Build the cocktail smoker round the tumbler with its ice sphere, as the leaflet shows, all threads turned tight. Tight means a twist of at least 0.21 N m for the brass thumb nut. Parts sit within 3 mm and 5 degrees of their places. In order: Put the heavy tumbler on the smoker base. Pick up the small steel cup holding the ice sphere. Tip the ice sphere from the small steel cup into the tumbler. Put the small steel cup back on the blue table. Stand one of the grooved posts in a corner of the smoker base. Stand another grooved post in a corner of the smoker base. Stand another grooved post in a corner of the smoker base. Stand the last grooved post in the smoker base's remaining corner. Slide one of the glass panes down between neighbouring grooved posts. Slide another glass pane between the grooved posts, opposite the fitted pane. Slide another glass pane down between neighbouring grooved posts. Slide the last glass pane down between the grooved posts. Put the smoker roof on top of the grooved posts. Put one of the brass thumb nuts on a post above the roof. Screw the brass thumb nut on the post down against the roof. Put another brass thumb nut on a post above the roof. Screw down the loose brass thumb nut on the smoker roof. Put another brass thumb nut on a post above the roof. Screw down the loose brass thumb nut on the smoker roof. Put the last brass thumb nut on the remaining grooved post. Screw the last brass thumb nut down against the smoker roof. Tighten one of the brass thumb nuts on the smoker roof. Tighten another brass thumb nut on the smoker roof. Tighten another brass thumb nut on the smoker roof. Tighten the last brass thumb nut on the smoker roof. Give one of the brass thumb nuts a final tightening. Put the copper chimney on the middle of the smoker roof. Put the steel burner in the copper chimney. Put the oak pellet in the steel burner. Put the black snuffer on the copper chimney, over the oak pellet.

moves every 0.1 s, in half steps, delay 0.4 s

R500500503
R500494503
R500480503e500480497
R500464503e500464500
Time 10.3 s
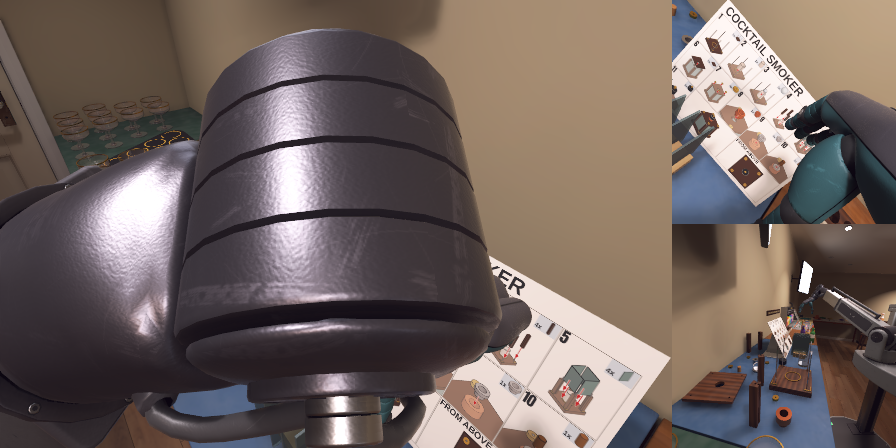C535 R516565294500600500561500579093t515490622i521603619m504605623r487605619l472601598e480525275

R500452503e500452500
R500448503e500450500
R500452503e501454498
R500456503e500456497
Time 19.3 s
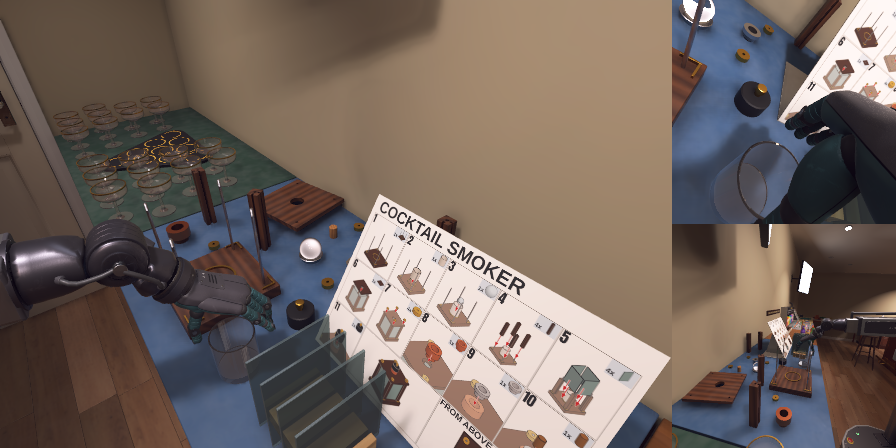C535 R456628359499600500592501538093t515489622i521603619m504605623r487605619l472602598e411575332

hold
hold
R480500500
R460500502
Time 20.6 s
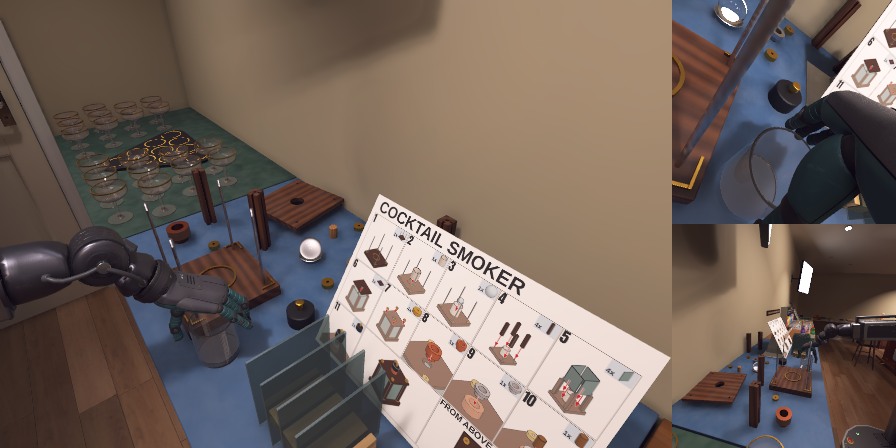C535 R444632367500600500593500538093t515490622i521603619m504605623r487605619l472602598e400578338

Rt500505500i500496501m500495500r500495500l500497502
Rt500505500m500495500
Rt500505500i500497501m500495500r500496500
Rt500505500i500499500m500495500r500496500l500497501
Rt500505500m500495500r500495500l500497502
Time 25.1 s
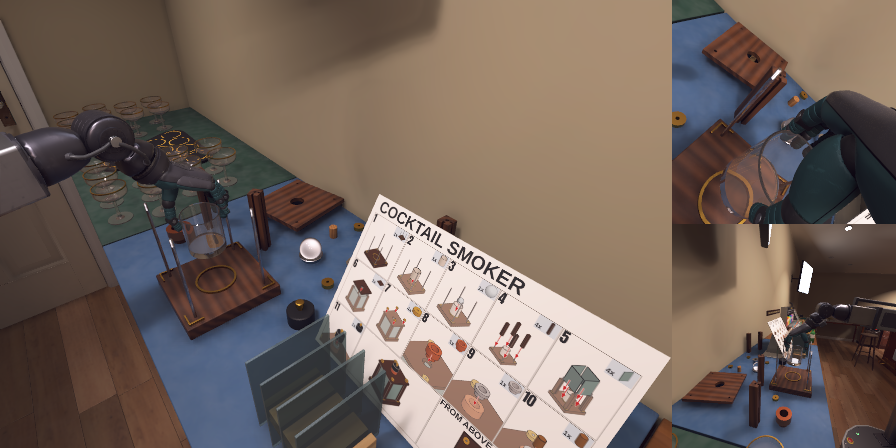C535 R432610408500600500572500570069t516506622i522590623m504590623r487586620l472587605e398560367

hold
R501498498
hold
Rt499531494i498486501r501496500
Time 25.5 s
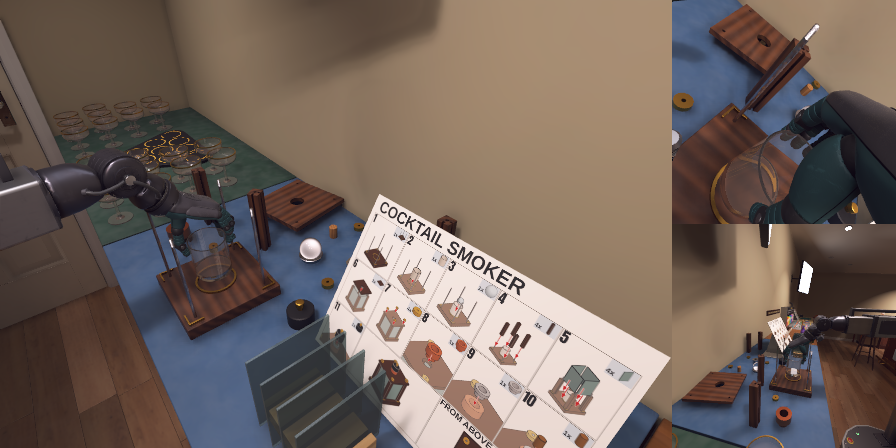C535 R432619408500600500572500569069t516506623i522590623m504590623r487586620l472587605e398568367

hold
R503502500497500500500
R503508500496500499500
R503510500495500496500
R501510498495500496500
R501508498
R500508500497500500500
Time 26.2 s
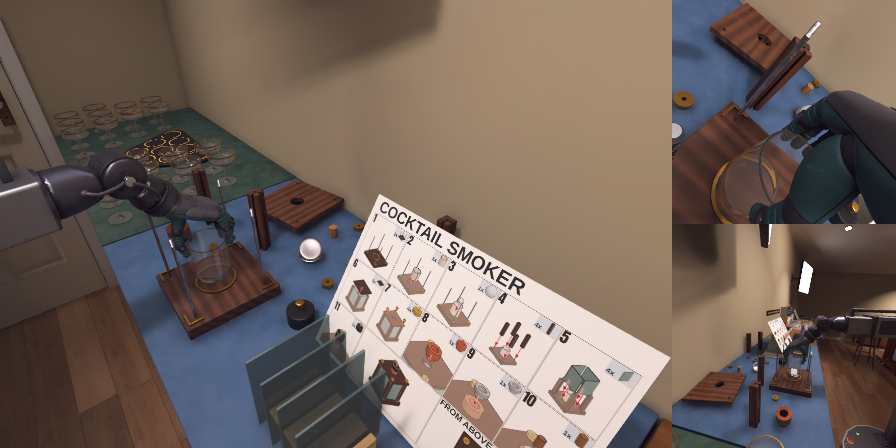C535 R433620408500600499572501569069t515506623i521590623m504590623r488586620l472587605e399568368

R502510501
R502510501498500499500
R501508498
R501504498
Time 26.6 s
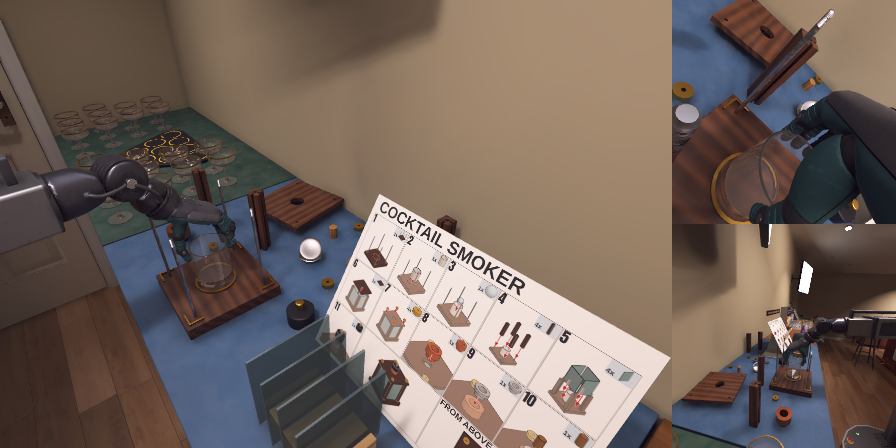C535 R433623407502600496572501569069t515506623i521590623m504590623r488586620l472587605e398570369

hold
R502500501
hold
hold
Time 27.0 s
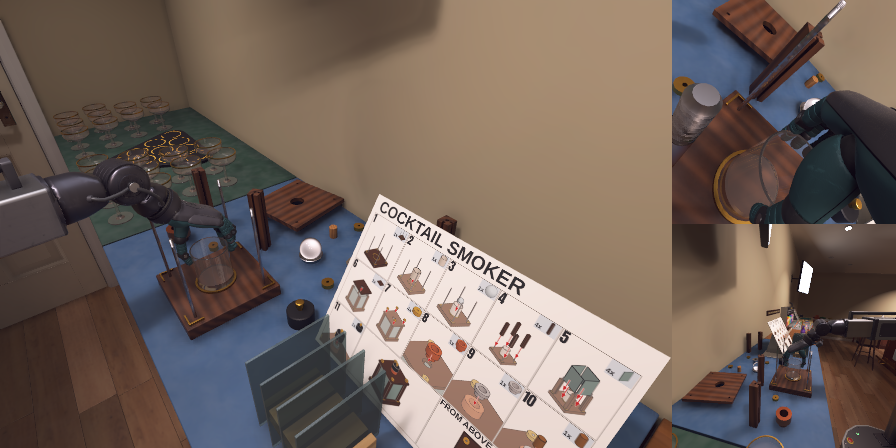C535 R433625407502600495572502569069t516506623i521590623m504590623r488586620l472587605e398572369

hold
Rt499517499i499492501m500493500r500498500
Rt500502500i500499500m500499500r500499500
Rt500499500i500501500m500501500r500501500
R501502498l500501500
Rt500500499i500501500m500501500r500502500l500502499
Rt500499500m500501500r500502500
Rt500496500i500503499m500505500r500505500l500504499
R502500501t499492500i500506499m500508500r500509500l500507497
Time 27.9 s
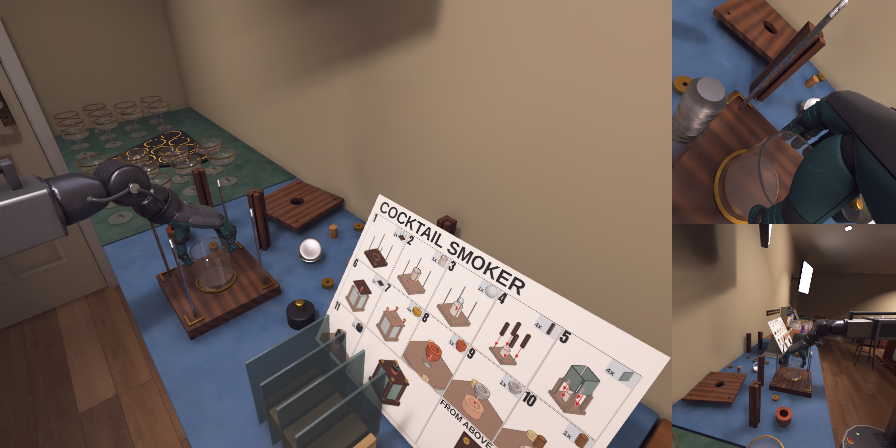C535 R433625408502600495572502569074t516504623i521593622m504592623r487587620l472587605e398572369

Rt499491500i500509498m500510500r500509500l500507497
Rt499494500i500505499m500506500l500507497
Rm500502500r500505500
Rm500499500
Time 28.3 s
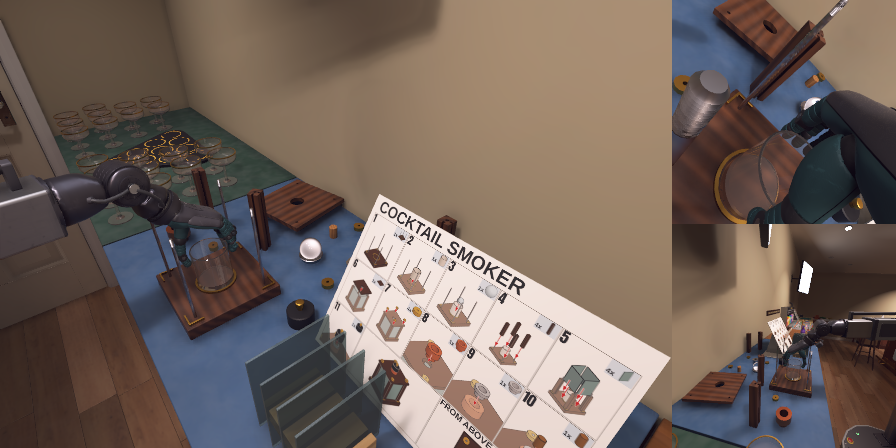C535 R433625407502600495572502569081t516500622i521596621m504596623r487592620l472591603e398572369

R503494500
R503482500i500499501
R500472500
R500466500
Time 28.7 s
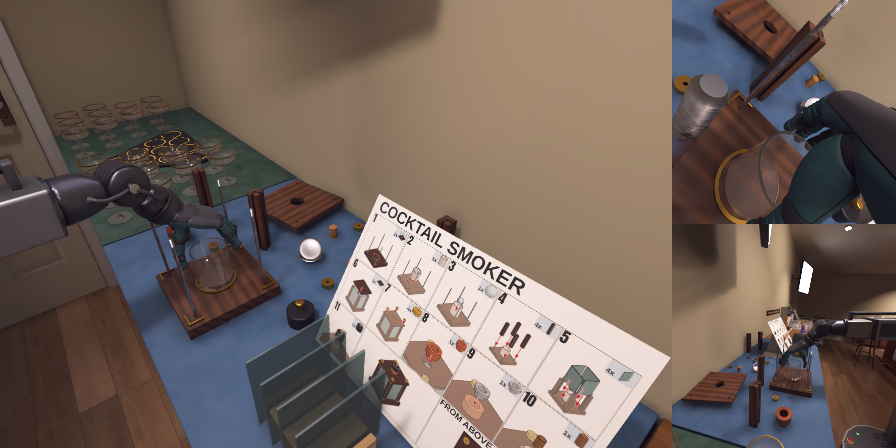C535 R433625408502600495572502569092t515494622i522601620m504602623r487600620l472598600e398572369

R502470501
R503484500
hold
hold
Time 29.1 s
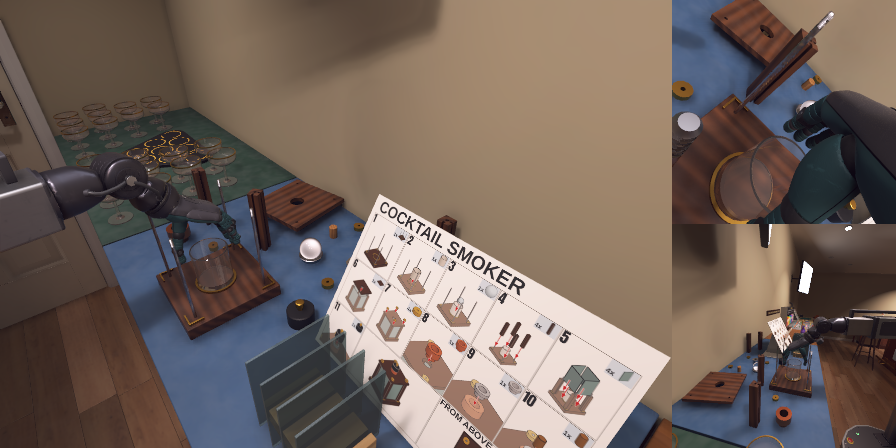C535 R433619407502600495572502569092t515494622i521600620m504601623r487601620l472598600e398567369

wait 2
Ri500501500m501500500r500495501
Rt500498500i501503499m501502500r500476499l501487505
Rt500497500i502504499m502503500r502447485l503463503
Rt501497500m502504500r503440466l508442484
Rr503455460l508449468
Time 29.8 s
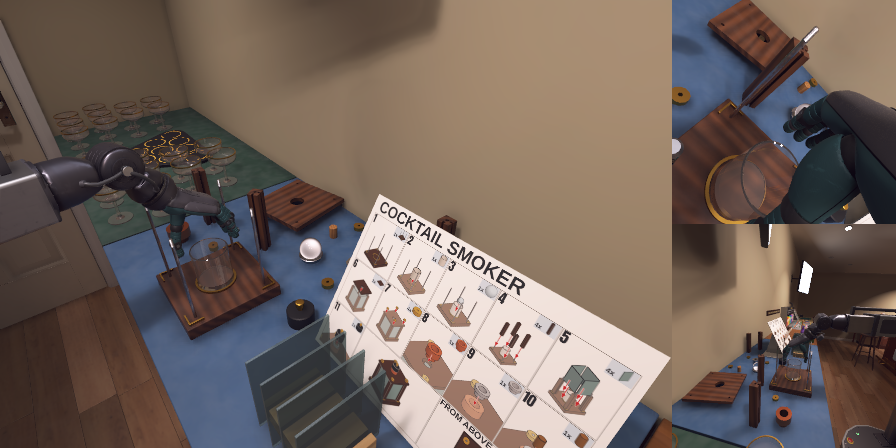C535 R433617407502600495572502569092t515494622i521600620m504601623r487601620l472598600e398565369

Rl507471470
Rr501496491l503491484
Rr501499497
R502492501t500503500i500497501m500497500r500500498l502498495
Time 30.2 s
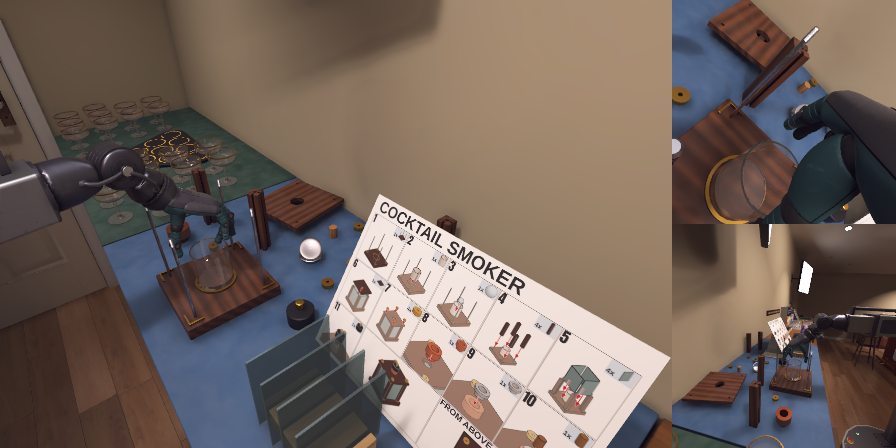C535 R433617407502600495572502569093t515491622i523603619m506604623r489543600l477551599e398565369

R502472501t500506500i500494502m500493500
R500450500t500509500i500491503m500490500
R500430500t499510500i500490503m500489500
R494420511502498501500t500503500i500499500m500499500r500500499
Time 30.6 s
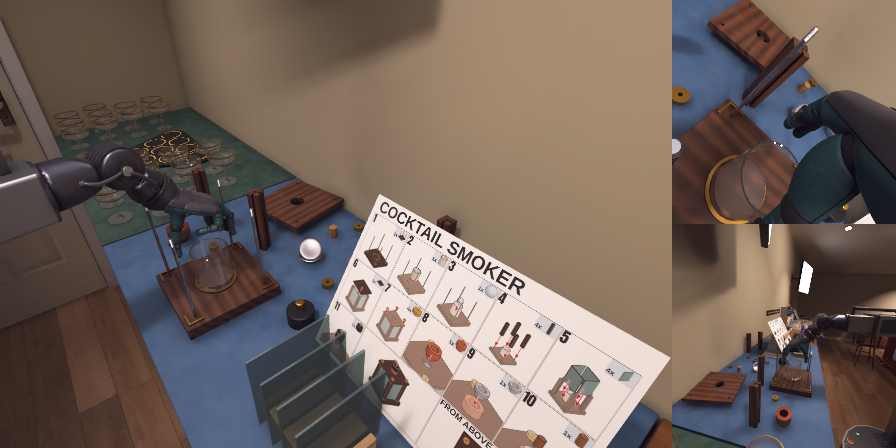C535 R433617407502600495572502569093t515490622i523603619m506605623r491532581l480533575e398565369

R485418529502494504500t500513500i500494501m500494500r500499496l501500498
R474430548505490506500t500501500i500498501m500499500r500500499l501501500
R463446565508486509500t500502500m500496500
R456460574510484510500t500506500i500496501m500496500r500499500l501500500
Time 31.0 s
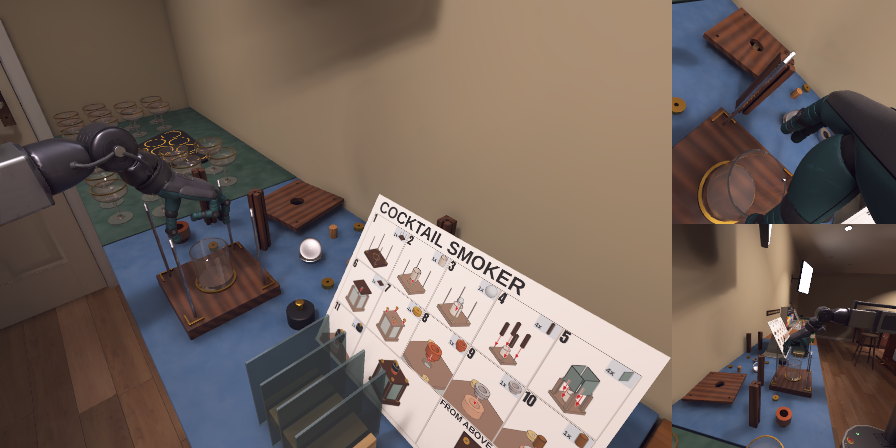C535 R432605408502600495572502570078t515500622i523593622m506594623r491532579l481532571e397553369

R454464580510484510500t500498499i501500500m500500499r500499500l501500501
R456474577510484510500t500501499i500498500m500499499l501500500
R458494571510484510500t500496500i500502500m500501500
R468516556508488509500t500498500
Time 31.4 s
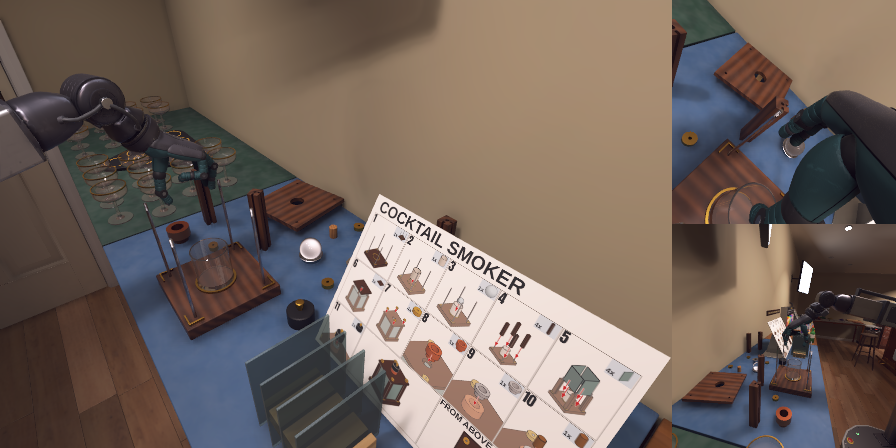C535 R425591419498600500566502575072t515504623i523591623m506592623r491532578l482532570e396543378

R484534531504494505500
R497534510
R502520501502498501500
R501506498
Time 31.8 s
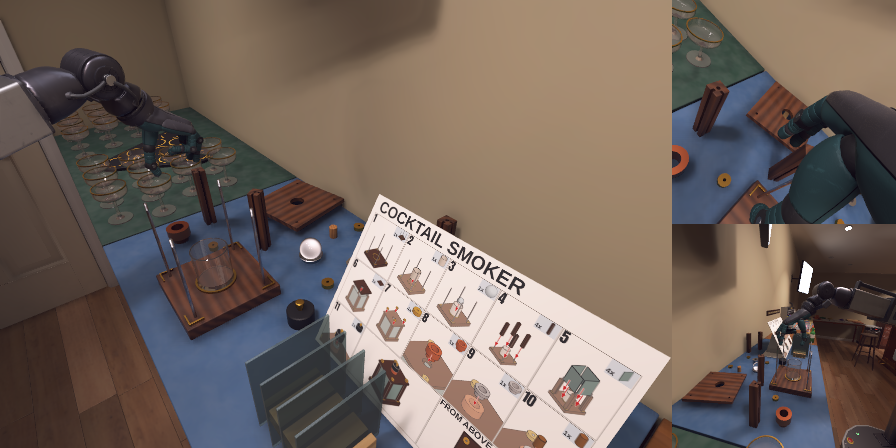C535 R415587436490599505556501583070t515505622i524590623m506591623r491531578l482532570e393542388

hold
hold
B501498500
B504491500
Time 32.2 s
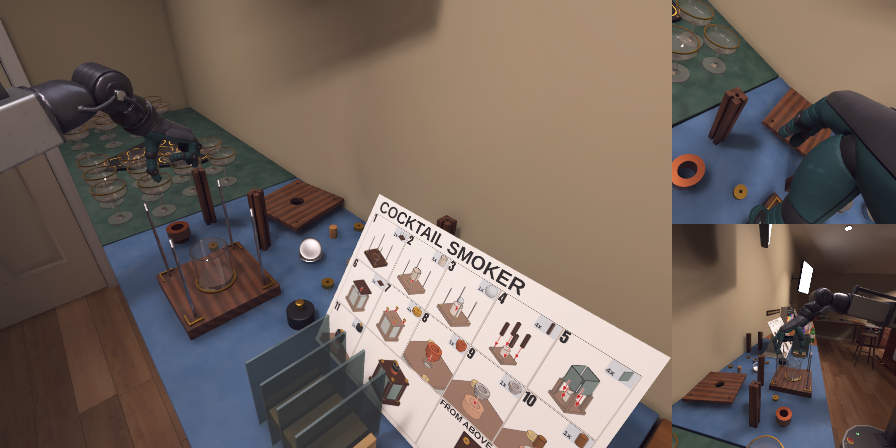C535 R414592438489599506554501584072t515504622i524591623m506591623r491531578l482532570e394546389

B508481500
B513471500
B517462500
B520454499
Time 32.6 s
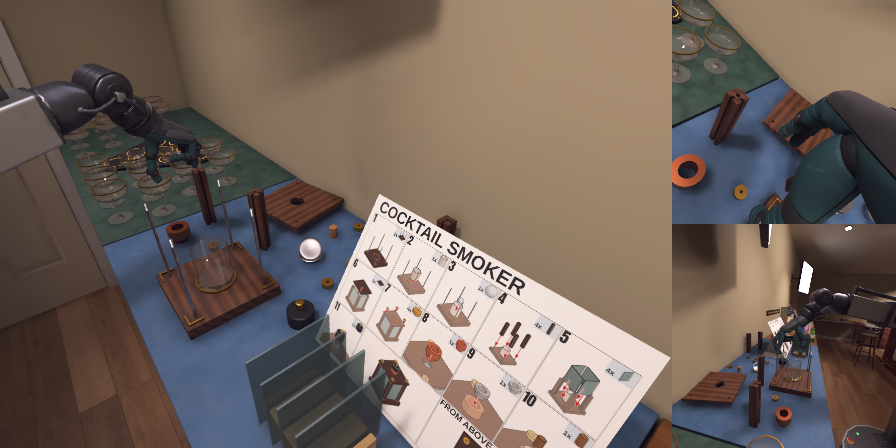C535 R414592438489599506554501584072t515504622i524591623m506591623r491531578l482532570e395546388

B523447499
B525442500
B526441500
B527440500
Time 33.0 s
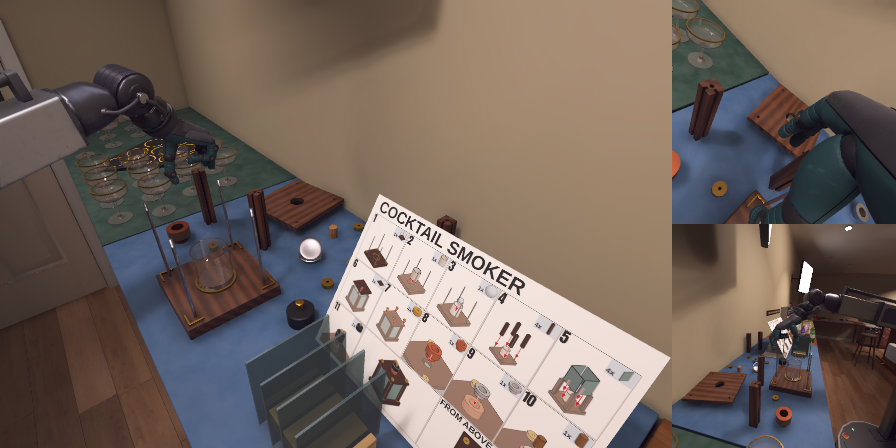C535 R429592434489599507554501584072t515504622i524591623m506591623r491531578l482532570e412546384

B526442500
B525444500
B522450499
B519457499
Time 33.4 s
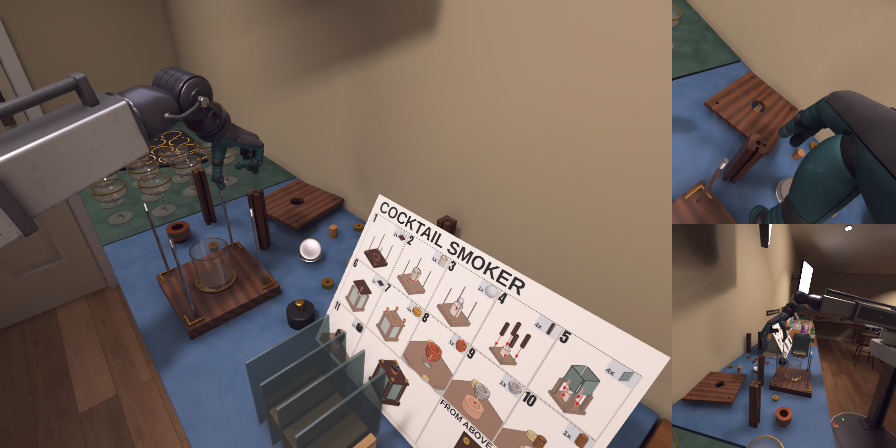C535 R456592427489599507555501584072t515504622i524591623m506591623r491531578l482532570e439546377

B515465500
B511474500
B507485500
hold
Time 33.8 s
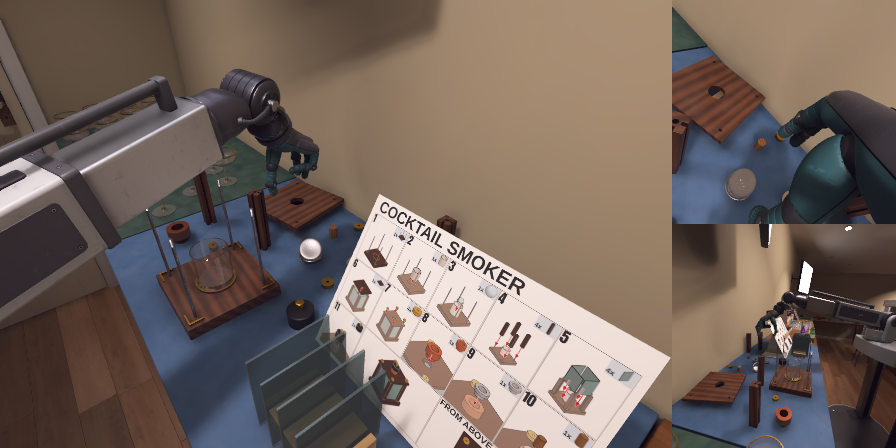C535 R481593421488599507555501584072t515504622i524591623m506591623r491531578l482532570e463546371

hold
hold
hold
hold
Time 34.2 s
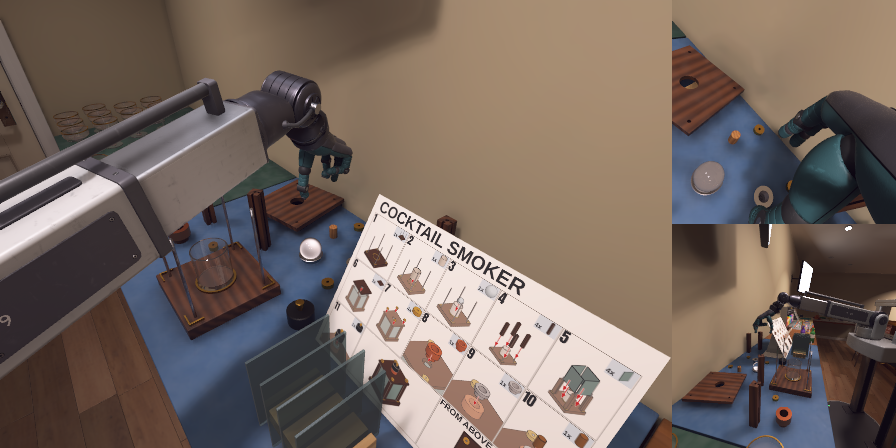C535 R492593419488599507555501584072t515504622i524591623m506591623r491531578l482532570e471546370

R497520508502498501500
R491542518502496504500
R486562525502494504500
R484576531504494505500
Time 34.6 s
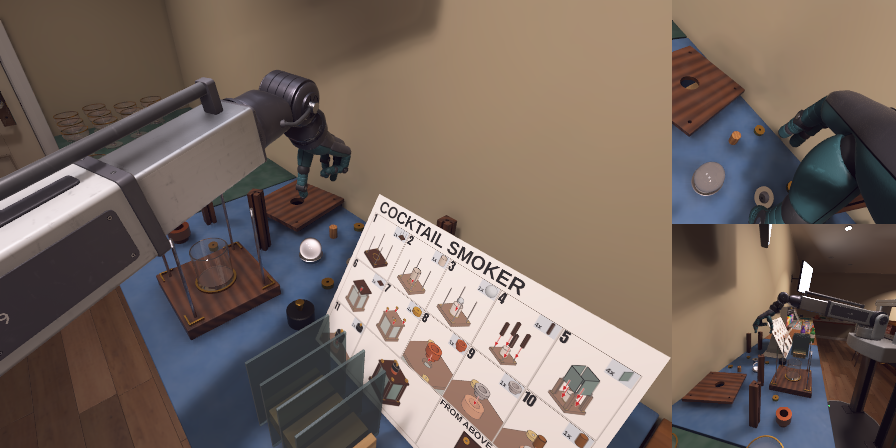C535 R491592419489599507555501584072t515504622i524591623m506591623r491531578l482532570e471546370

R482586534504494505500
R481590535504492505500
R481590531504494505500
R486584525503496502500
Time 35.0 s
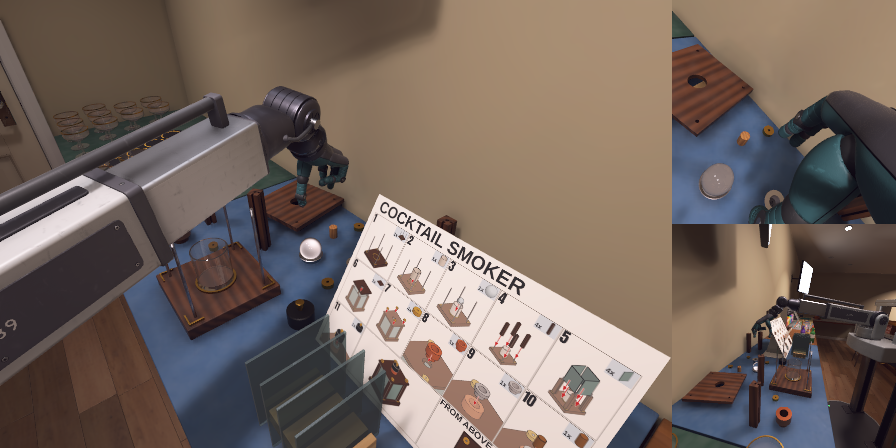C535 R488603423486599507552501586072t515504622i524591623m506591623r491531578l482532570e470556373

R492570514503496502500
R498552506
R503528500
R501508498
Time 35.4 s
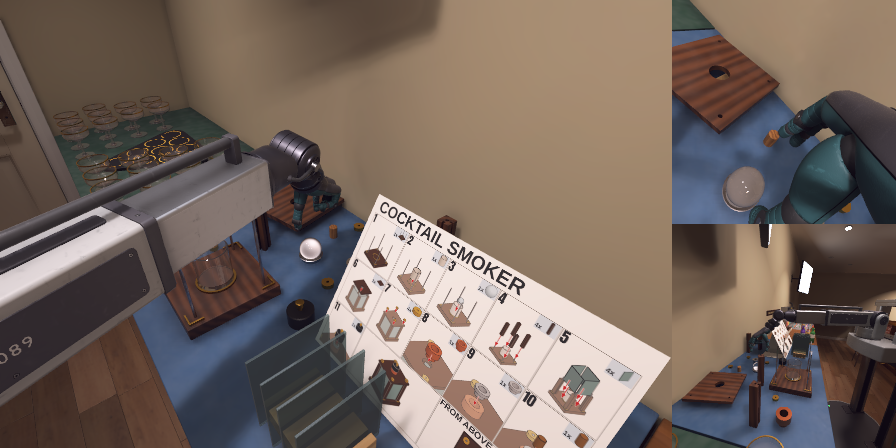C535 R484622430482598509548501588072t515504622i524591623m506591623r491531578l482532570e469573379

hold
hold
hold
R503500500
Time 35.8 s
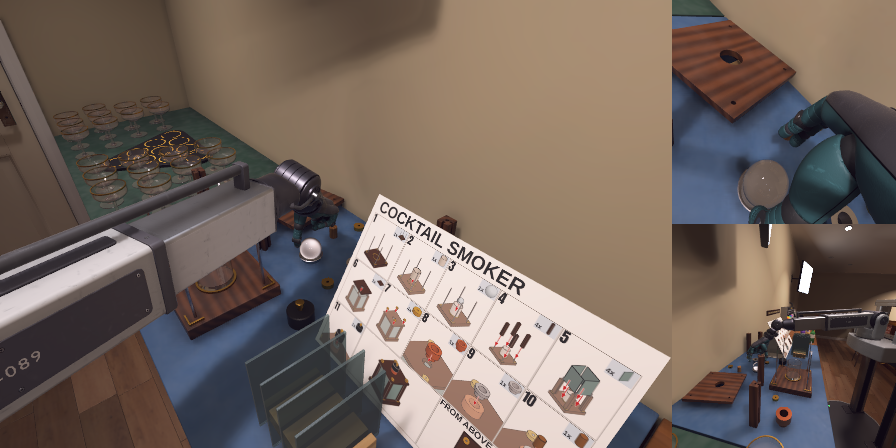C535 R483632432481598510546500589072t515504622i524591623m506591623r491531578l482532570e470580379

R503502500
R503506500
R504510498
R506512499
R506512499
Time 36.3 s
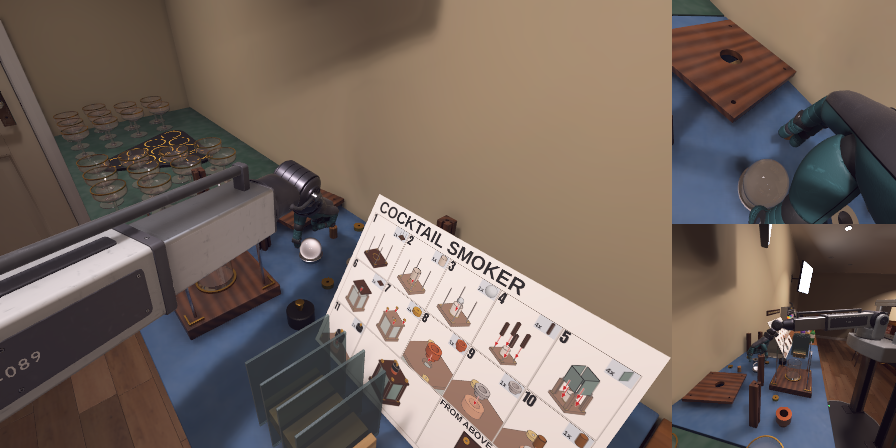C535 R483632432481598510546500589072t515504622i524591623m506591623r491531578l482532570e470580379

R503512500500502500500
R503512500
R503510500
R504510498
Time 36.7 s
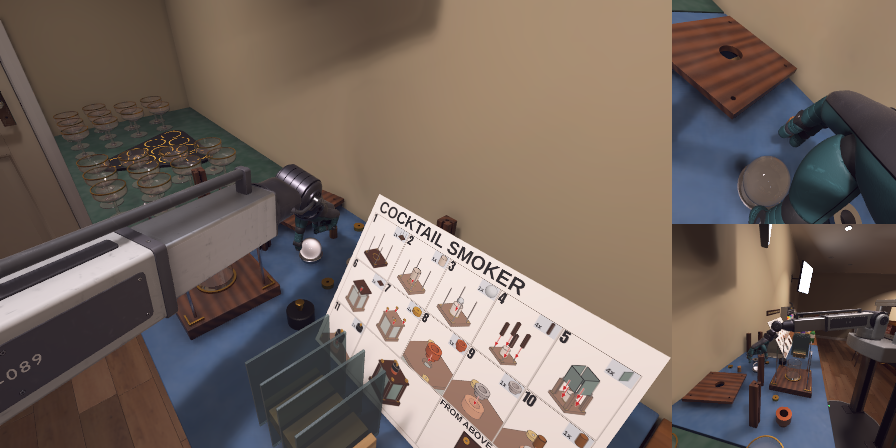C535 R483634432481598510546500589072t515504622i524591623m506591623r491531578l482532570e470582379

R504510498
R503510500
R503512500
R503512500
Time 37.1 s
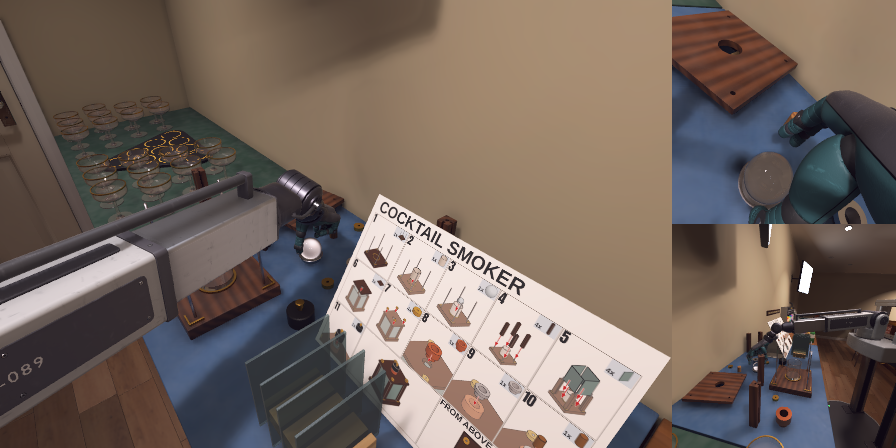C535 R484637431481598510547500588072t515504622i524591623m506591623r491531578l482532570e470584379

R503512500
R500512500
R500512500
R503510500
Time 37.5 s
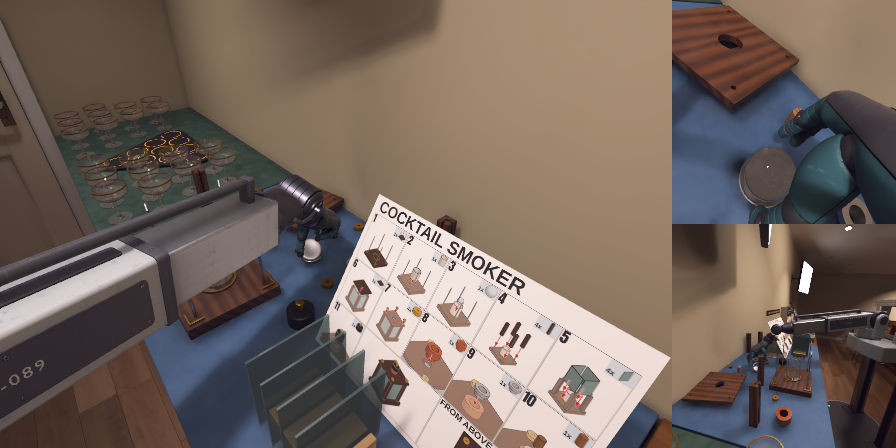C535 R484639431481598510547500588072t515504622i524591623m506591623r491531578l482532570e471586379

R503510500
R503510500
R500510500
R500512500
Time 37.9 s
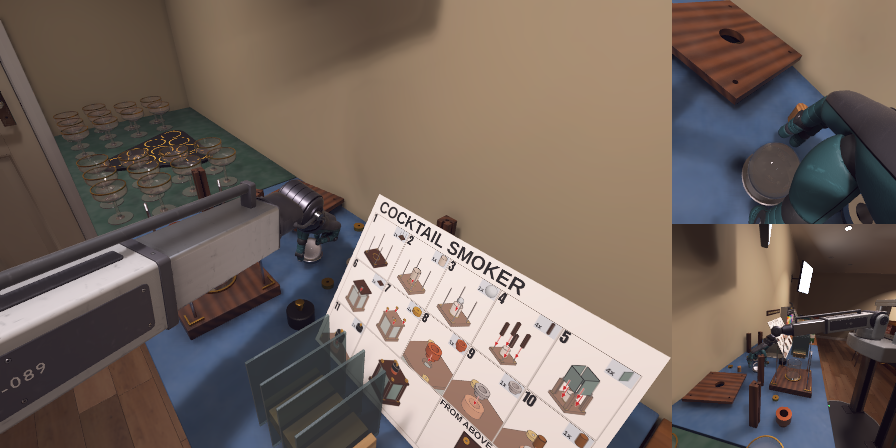C535 R484642431481598510547500588072t515504622i524591623m506591623r491531578l482532570e471588379

R502512501
R503512500
R501512498
R501510498
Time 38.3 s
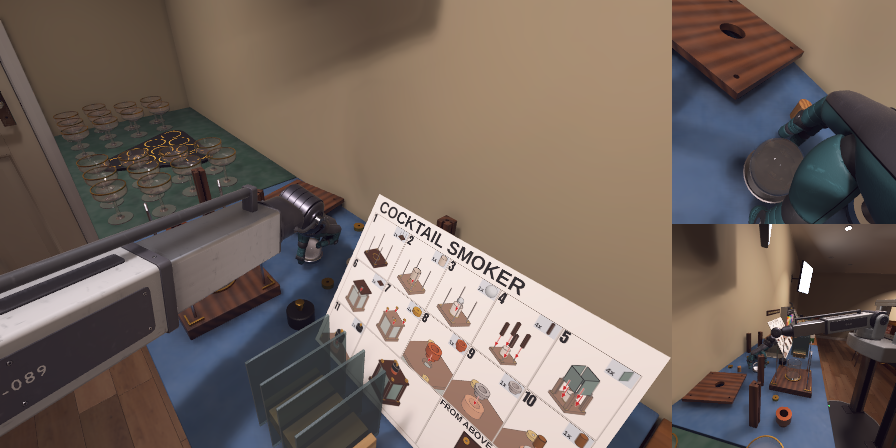C535 R484644431481598510547500588072t515504622i524591623m506591623r491531578l482532570e470590379

R503510500
R503510500
R502510501
R500500500
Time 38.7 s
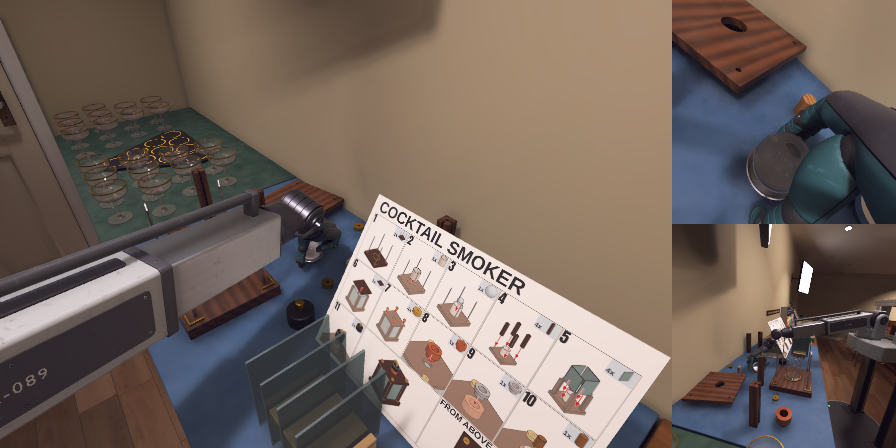C535 R484647431481598510547500588072t515504622i524591623m506591623r491531578l482532570e471592379

Rm500501500
R502500501
hold
hold
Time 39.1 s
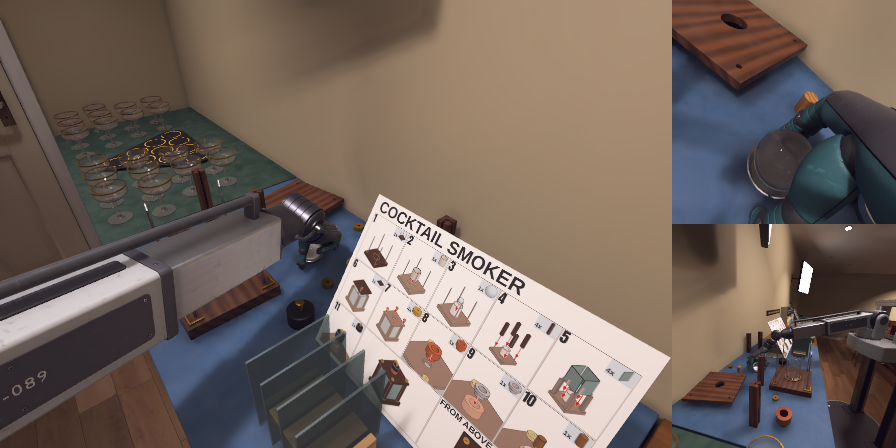C535 R484647431482598511547499588072t515504622i524591623m506591623r491531578l482532570e470593379

hold
Rt500503500i500497500m500497500
Rt500505500i500495500m500495500
Ri500494500
Rt500504500i500493500m500495500
Ri500492500m500495500
Rt500502500i500493500m500495500
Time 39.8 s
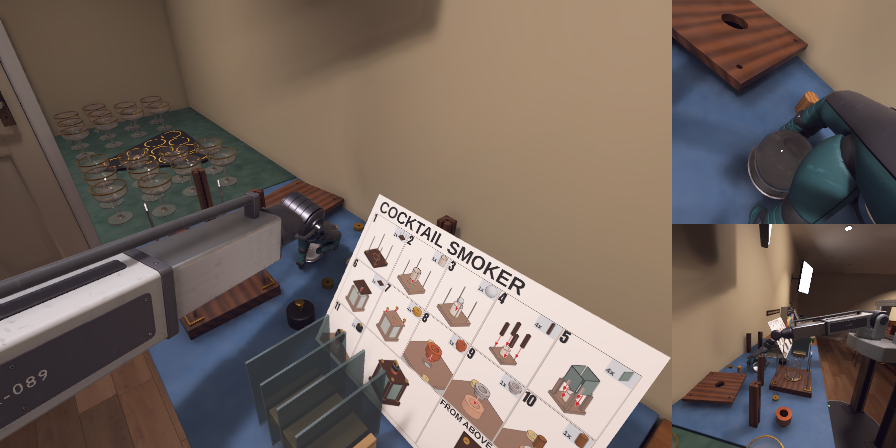C535 R484647432482598510547500588070t515505622i524589623m506590623r491531578l482532570e471593379

Rt500502500i500494500m500495500
Rt500503500i500499500m500495500
Rt500504500m500495500
Rt500499500m500495500
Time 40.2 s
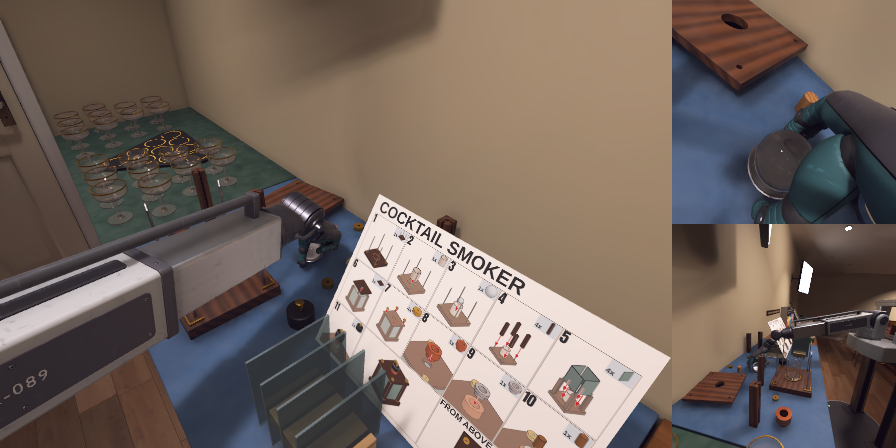C535 R484647432482598510547500588058t515510622i524581623m507585623r491531578l482532570e471593379

Rm500495500
Rm500495500
Rm500495500
Rm500495500
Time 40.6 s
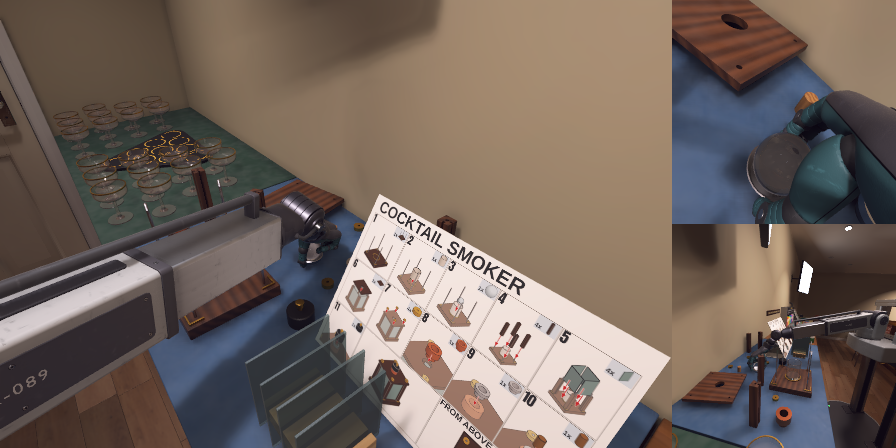C535 R484647432482598510547500588053t515512622i524580623m507580623r491531578l482532570e471593379

Rt500504499i500498500m499498499
Rt500514498i500493500m499494498r500500497l501500498
Rt501523496i499489499m499490497r500499496l501499496
Rt501525496i499488499m500487497r500499496l502499496
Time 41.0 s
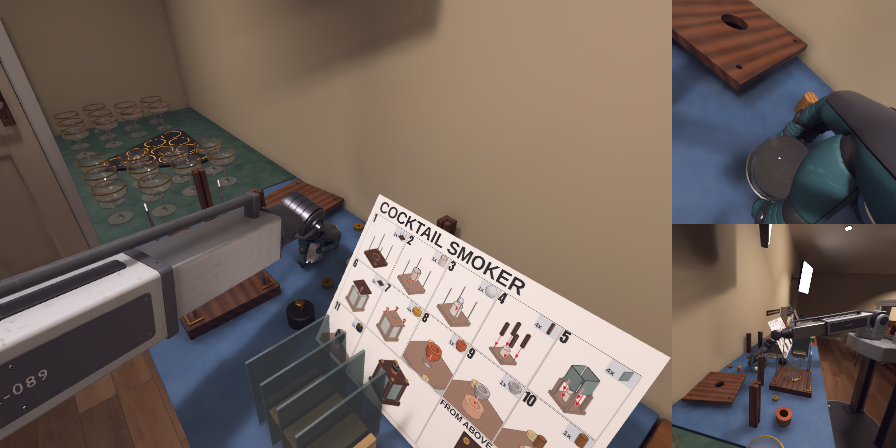C535 R484647432482598510547500588053t515509622i524579623m507575623r491531578l482532570e471593379

R503490500t501524495i499486498m500485496r500499496l502499496
R501472498i499485498r500499496l502500496
R501448498r500499496l501499496
R501426498t502524494r500499496l501499496
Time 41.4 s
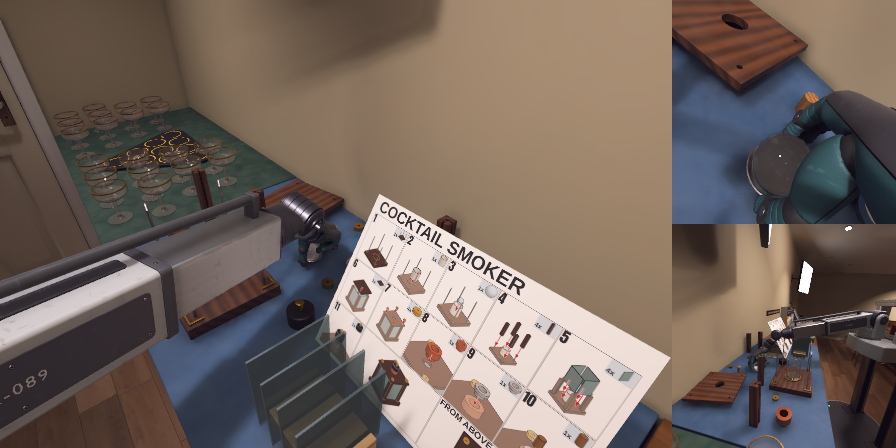C535 R484647432482598510547500588048t515514622i524578623m506575623r491530575l482531567e471593379

R503410500r500499496l501500496
R503404500
R500400500t503524494r500499496
R497398498498500499500r500500496l500500498
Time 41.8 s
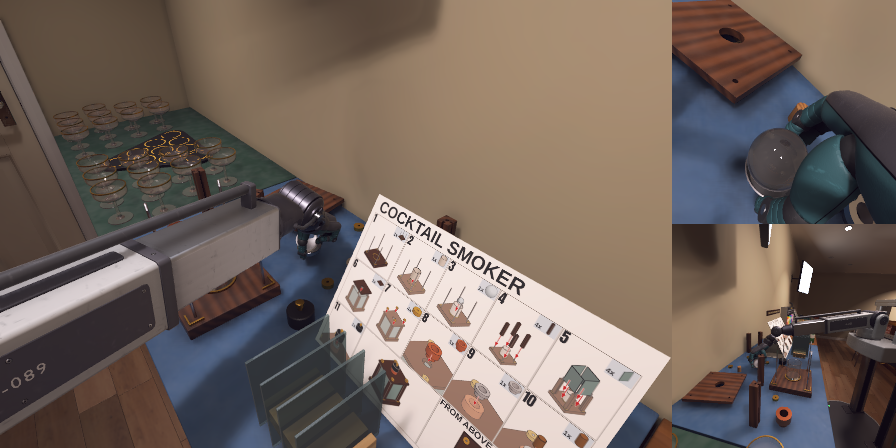C535 R484637431482598510547500588046t515514622i524576623m507573622r492529571l483530562e470584379

R487400490498500496500
R470410480496500492500
R451424468492500487500i498486498r500500497l500501500
R434442458489500482500
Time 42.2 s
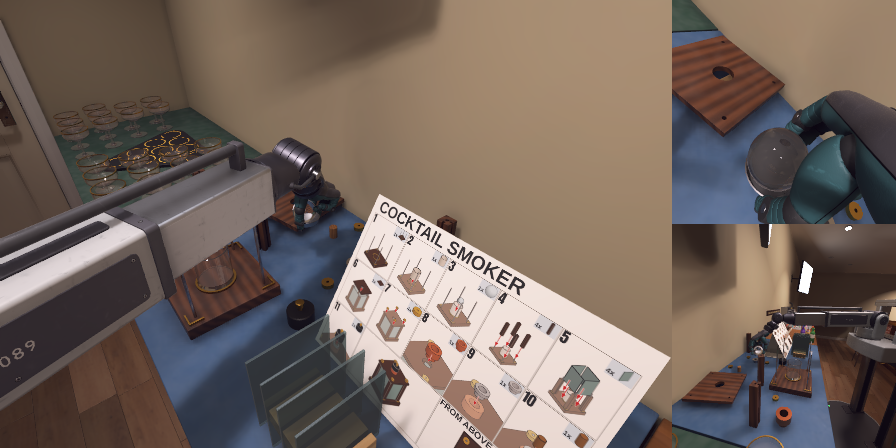C535 R484615431482598510547500588046t515514622i525576623m506573622r492528568l484530558e470565379

R423456452487498478500
R420464450485498476500
R419468448485498476500
R419470448485498476500
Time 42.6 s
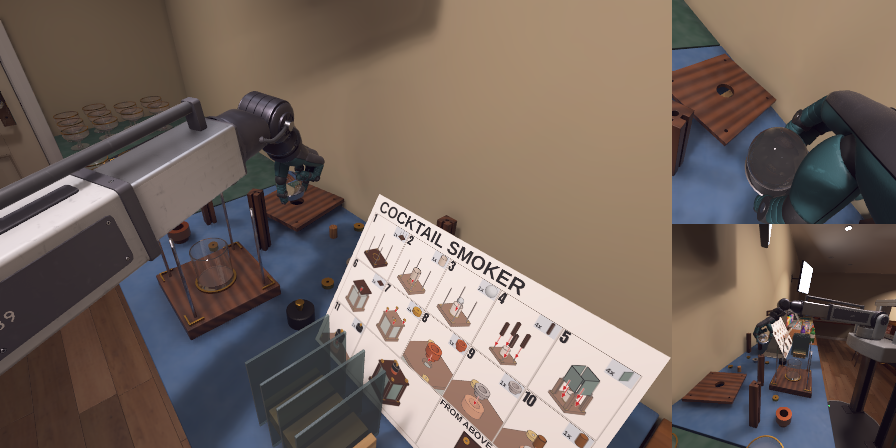C535 R474598425492600504547500588046t516514622i524577623m506573622r492528565l483531557e456551374

R417476447485500476500
R416486449487500475500
R428514456489498479500t501524494m500489497r500501498
R450556470491498486500
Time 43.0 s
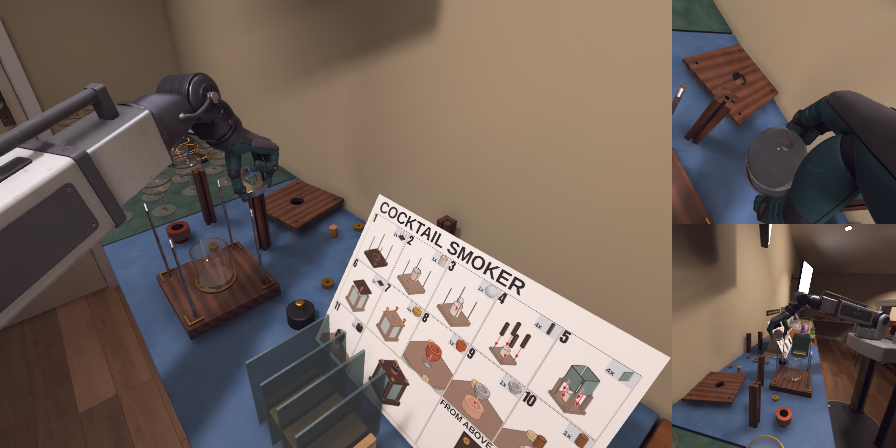C535 R456591413511599494546500589046t516514622i524577623m506573622r492528565l483531557e434544366

R475584483
R492588494497500498500
R500578500
R502560501
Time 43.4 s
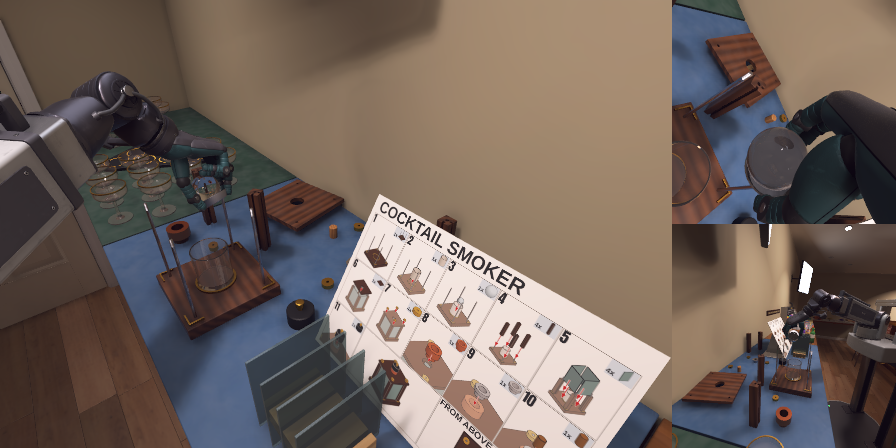C535 R442594403527596487546499589046t516514622i524577623m507573623r492529564l483531556e415548359

R502538501
R503516500
hold
hold
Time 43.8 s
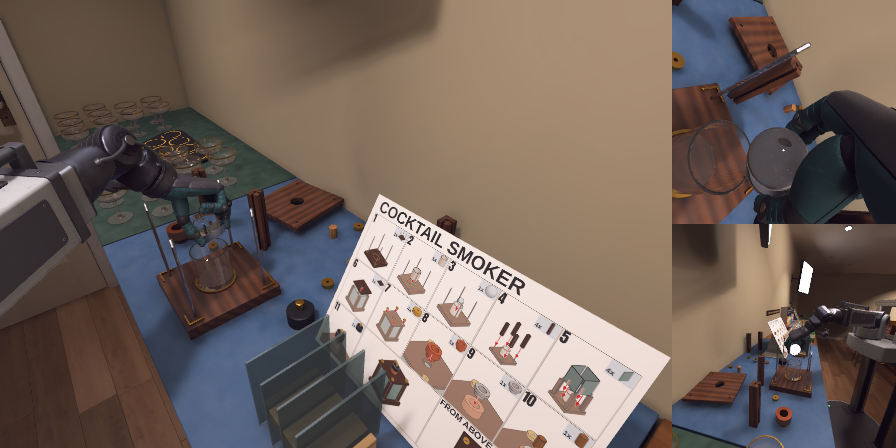C535 R440611402528595485546500589046t516514622i524577623m507573623r492529564l483531556e413562358

hold
R502500501497500498500
R503500502495500494500
R504500501494500491500
R504500501494500488500
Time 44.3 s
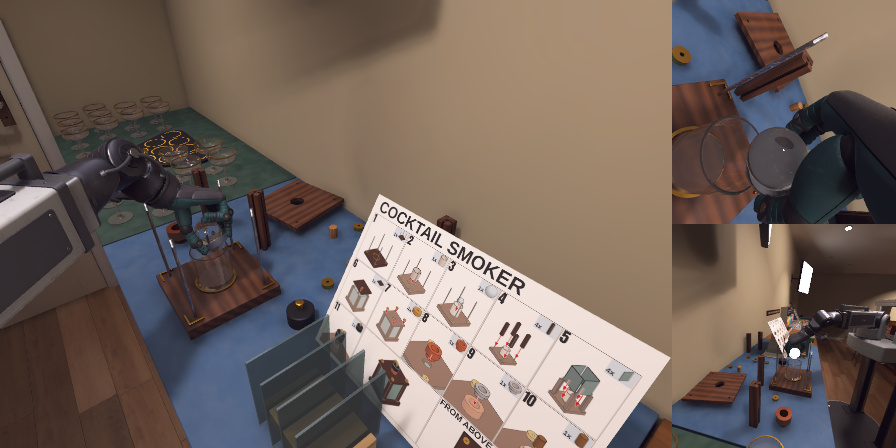C535 R440613402528595486546500589046t516514622i524577623m507573623r492529564l483531556e413564358

R502502501490500483500
R496504502487500475500
R491504506486500472500
R492504507486500472500
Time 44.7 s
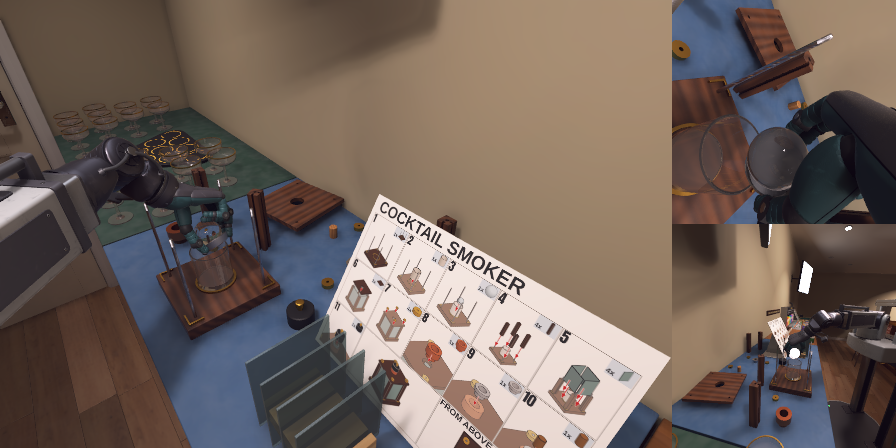C535 R441613403533593482546501589046t516514622i524577623m507573623r492529564l483531556e411564360

R495502504487500475500
R495500504489500479500
R496500505489500482500
R498500503490500483500
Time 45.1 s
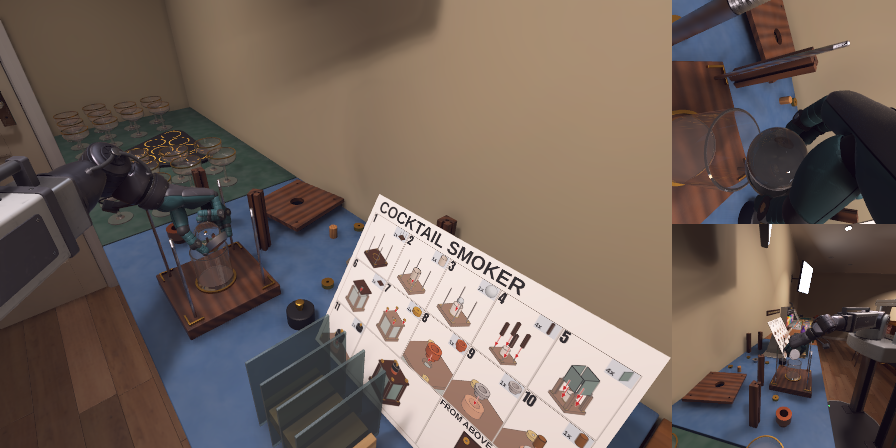C535 R440614403549583474546500589046t516514622i524577623m507573623r492529564l483531556e403569365

R498500503492500484500
R498500503491500486500
R499500502492500487500
R500500500494500488500
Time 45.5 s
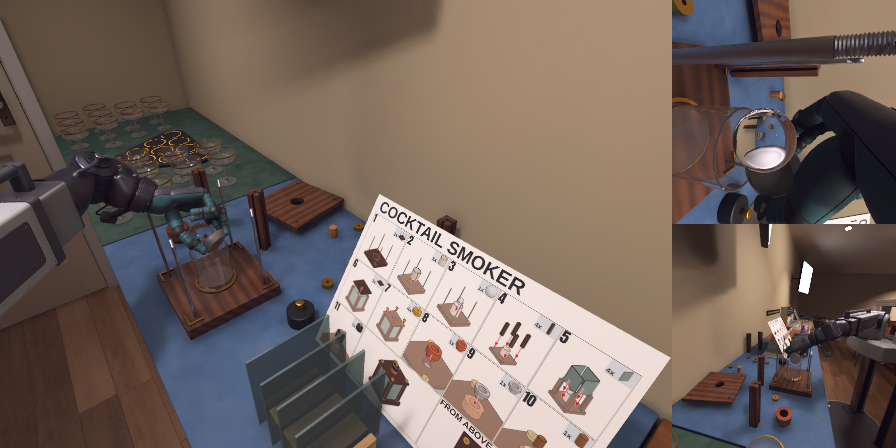C535 R439614404562571467546501589046t516514622i524577623m507573623r492529564l483531556e397573369

R503500500496500489500
R508500499494500491500
R514498495495500494500
R519498492495500494500
